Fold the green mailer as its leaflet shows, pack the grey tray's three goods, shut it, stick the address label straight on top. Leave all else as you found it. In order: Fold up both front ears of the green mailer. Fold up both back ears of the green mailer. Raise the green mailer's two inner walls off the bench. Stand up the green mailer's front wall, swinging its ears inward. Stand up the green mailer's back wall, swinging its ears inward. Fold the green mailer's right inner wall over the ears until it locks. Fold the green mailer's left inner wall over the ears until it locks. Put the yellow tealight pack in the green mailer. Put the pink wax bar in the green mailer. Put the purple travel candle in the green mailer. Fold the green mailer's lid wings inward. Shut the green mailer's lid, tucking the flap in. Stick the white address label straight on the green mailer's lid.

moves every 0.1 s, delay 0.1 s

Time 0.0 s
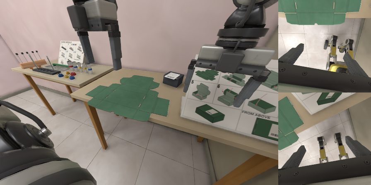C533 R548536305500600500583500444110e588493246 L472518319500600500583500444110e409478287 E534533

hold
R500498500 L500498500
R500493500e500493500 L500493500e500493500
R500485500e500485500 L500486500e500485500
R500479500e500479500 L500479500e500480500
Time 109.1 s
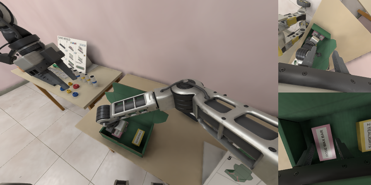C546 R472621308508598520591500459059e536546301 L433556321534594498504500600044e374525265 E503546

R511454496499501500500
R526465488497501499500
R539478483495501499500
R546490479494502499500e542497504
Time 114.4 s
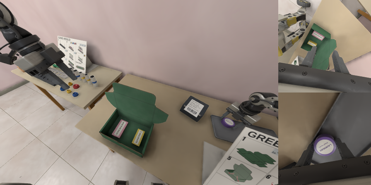C546 R633630317500600501544501410061e624538255 L433556321534594498504500600044e374525265 E503546

hold
R500500500500500500495
hold
R500497500
R500482500
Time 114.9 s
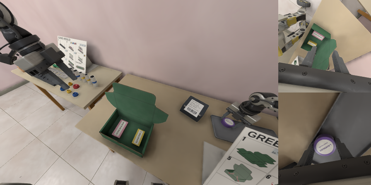C546 R632629317500600500544500410057e624538255 L433556321534594498504500600044e374525265 E503546

R498465500e505483489
R492455499500498500500e506483485
R482455498499496500500e506486484
R467467496499493500500
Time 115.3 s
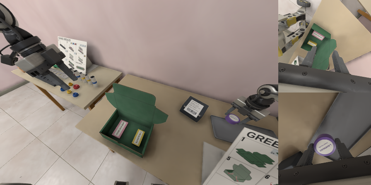C546 R629613316500600500546500411057e627531249 L433557321534594498504500600044e374525265 E503546

R454480495500491500500
R448488494500490500500
R446490494500489500500
R446491494499489500500
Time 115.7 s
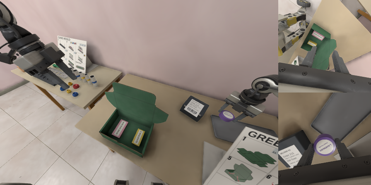C546 R607605314501600501559500419057e627530247 L433556321534594498504500600044e374525265 E503546

R447491493499489501500
R447491492499489501500
R447492490499489500500
R448495487497488499500e491497527
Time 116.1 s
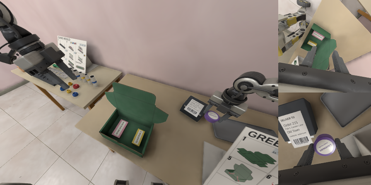C546 R584601310501600499571499430057e625530254 L433556321534594498504500600044e374525265 E503546

R449497483496487498500
R450499479495487497500
R451500476494488497500
R453500474495489496500
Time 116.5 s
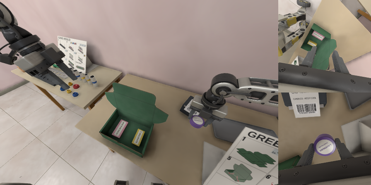C546 R562601302506600493583491445057e619530268 L433556321534594498504500600044e374525265 E503546

R455500471496490496500
R457500468498493497500
R459501467501498498500e469504533
R457501471503506498500
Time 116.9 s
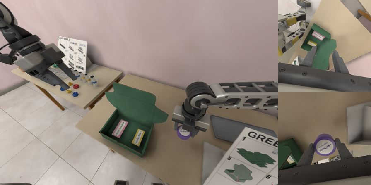C546 R543601288512599492588485454057e607532284 L433556321534594498504500600044e374525265 E503546

R453501479503515499500
R453501492503525500500
R455502503504531501500
R458502511504533502500
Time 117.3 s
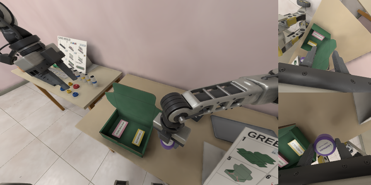C546 R521602284510599493563488423057e588537297 L433556321534594498504500600044e374525265 E503546

R460502514504534502500
R461502515504534502500
R461502514504534502500
R461501515504534502500
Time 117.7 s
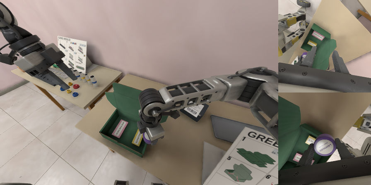C546 R506603289505600494524493403057e575542301 L433556321534594498504500600044e374525265 E503546

R461502515504533502500
R461502515504533502500
R463505514504532502500
R471520511503526501500
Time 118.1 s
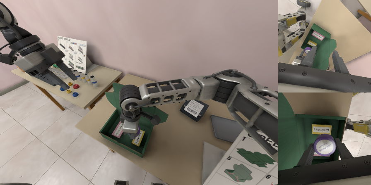C546 R487605296501600499470499404057e561545303 L433556321534594498504500600044e374525265 E503546

R481536508502518501500
R491547504501509501500
R498550502
R501541500
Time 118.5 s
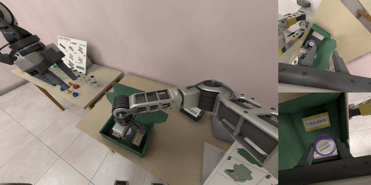C546 R484623298500600500459500409057e555555300 L433556321534594498504500600044e374525265 E503546

R501527500
R500512500
hold
R500500500
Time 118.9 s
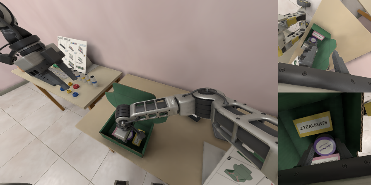C546 R484630298500600500459500409057e554558299 L433556321534594498504500600044e374525265 E503546

hold
R501500500500500500510
hold
hold
hold
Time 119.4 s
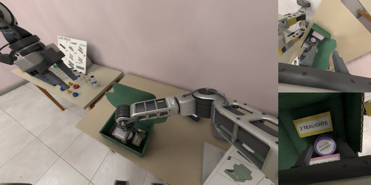C546 R484630298500600500459500409067e555558299 L433556321534594498504500600044e374525265 E503546

R500497500
R500483500
R500467500
R500456499
R500451498500500501500
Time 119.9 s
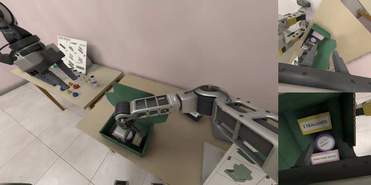C546 R484620298500600500459500409067e556553301 L433556321534594498504500600044e374525265 E503546

R501450495502500505500
R502451492504500509500
R503455488506500513500
R503458486507500515500
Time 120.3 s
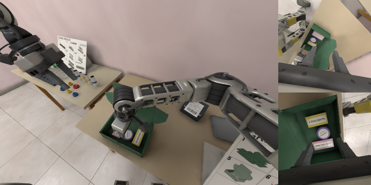C546 R485596294487599506459500409067e563544303 L433556321535594498504500600044e374525265 E503546

R503462486506500515500
R502467488505500513500
R501480493503500508500e513492499
R501494498501500503500
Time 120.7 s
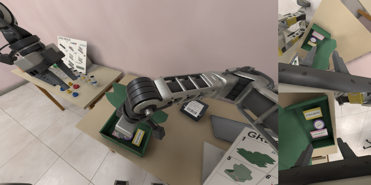C546 R486583290469594514459500409067e572540302 L433556321535594498504500600044e374525265 E503546

R500500500
hold
hold
hold
B500500496
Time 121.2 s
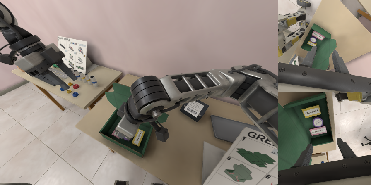C546 R486582290468594514459500409067e572540302 L433556321534594498504500600044e374525265 E503546

B500500486
B500500472
B500500458
L502500501 B500500446
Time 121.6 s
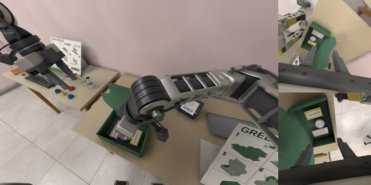C546 R486583290469594514459500409067e572540302 L433556321535594498504500600044e375525265 E503546

R501500500 B500500437
B500500431
B500500428
B500500429
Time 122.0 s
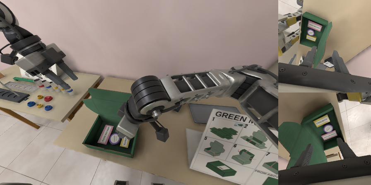C546 R486583290468594514459500409067e570540304 L434556321534594498504500600044e373525262 E503546

B500500432
B500500439
B500500449
B500500461
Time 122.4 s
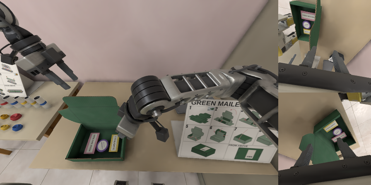C546 R486583290468594514459500409067e572540302 L434556321534594498504501600044e374525265 E503546

B500500474
L499500499 B499500489
R499500500 L498500499 B494500507
B483500525
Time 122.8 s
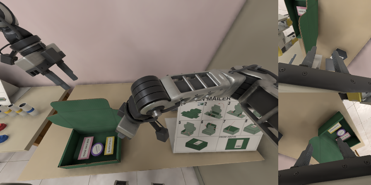C546 R486583289468594513459499409067e573540302 L433557321534594498504501600044e375525266 E503546

B471499542
L499499497 B462498555
R499500498 L499499497 B458497562
B458497562
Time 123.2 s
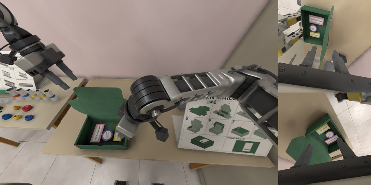C546 R486583290469594514459500409067e572540302 L433557321534594498504500600044e374525265 E503546

B463498555
B471499542
B483500525
L502501503
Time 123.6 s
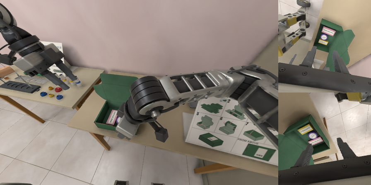C546 R486583290469594514459500409067e572540303 L433556321535594499504500600044e374525265 E503546

R501500502
hold
hold
R500500499
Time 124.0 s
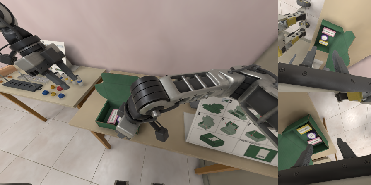C546 R486583290469594514459500409067e572540302 L433557321534594498504500600044e374525265 E503546

hold
hold
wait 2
R500504500e500504500 L500504500e500504500
R500511500e500511500 L500511500e500511500
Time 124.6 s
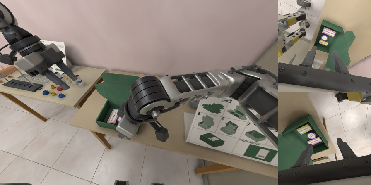C546 R486583290468594514459500409067e572541302 L433557321534594498504500600044e374525265 E503546

R500519500e500518500 L500519500e500518500
R500524500e500523500 L500524500e500522499
R500526500e500525499 L500526500e500523499
R500523500e500522499 L500523500e500521500
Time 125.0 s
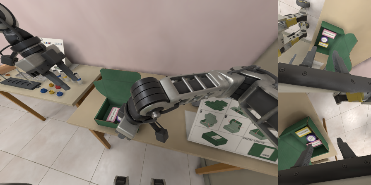C546 R486584290469594514459500409067e572541302 L433558321534594498504500600044e374525265 E503546

R500518500e500518500 L500518500e500518500
R500513500e500515501 L500513500e501517501
Re499508501 Le501511501
hold
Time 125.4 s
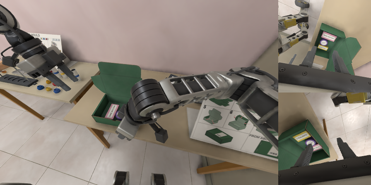C546 R486583290469594514459500409067e572540302 L433557321535594498504500600044e374525265 E503546

R500499500
hold
hold
hold
Re501485502
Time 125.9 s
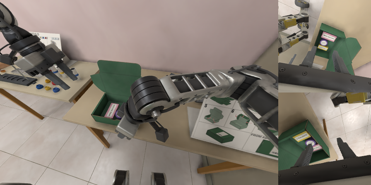C546 R486583290469594514459500409067e572540302 L433557321534594498504500600044e374525265 E503546

Re500471503
Re502465503
Re500466501
Re499468500
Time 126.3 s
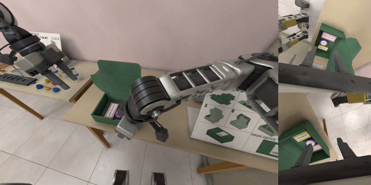C546 R486582290469594514459500409067e572526303 L433556321534594498504500600044e374525265 E503546

Re495468498
hold
Re498492499
hold
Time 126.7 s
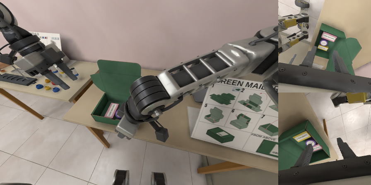C546 R486582290469594514459500409067e571517303 L433556321534594498504500600044e375525265 E503546

hold
hold
R508493513500498500477 L501502509500502500500
R517486526500496500500 L502503518500503500500
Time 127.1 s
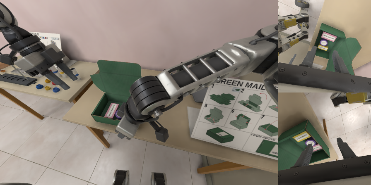C546 R486582290469594513460500408067e573517302 L433557321535594498505500600044e375525266 E503546

R523482534500495500500 L503504526500504500500
R525480536500494500500 L503504530500505500500
R526479538500494500500 L503505531500506500500
R526479539500494500500 L503506532500506501500
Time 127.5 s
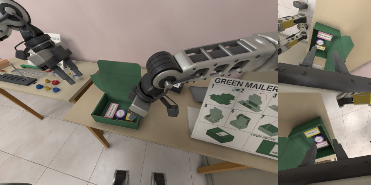C546 R496574305468594511467500406044e588515297 L435558333535594495512501599044e381526277 E503546

R526479538500494500500 L504506532500505501500
R525479538500494500500 L505506531501504500500
R525480539500494500500 L508509528501503500500
R522485539500494500500 L511514524
